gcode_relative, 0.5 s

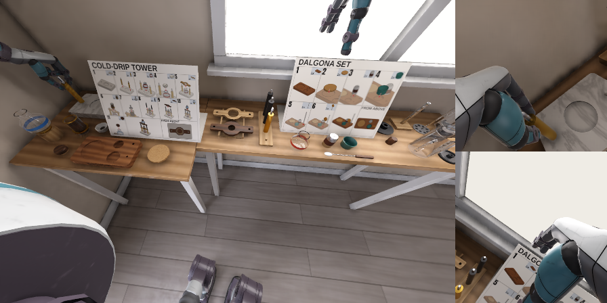R 781 -77 382, -1 1 -100, 94 34 0, 119, tips 21 -14 152, 30 130 154, 6 130 155. L 564 965 137, 1 1 -100, -99 -11 -1, 8, tips 20 -38 154, 24 -77 154, 9 -56 79. Base. Camera 221 25 551, 52 19 -83, 35 -94 0

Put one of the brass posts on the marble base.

T2 G91 G1 X-1.4 Y1.0 Z0.1 A-0.4 B-0.2 C33.5 S15.0
T2 M100 (thumb) 0.0 7.5 -0.6
T2 M100 (index) -1.7 -7.2 0.1
T2 M100 (middle) 0.0 0.0 1.0
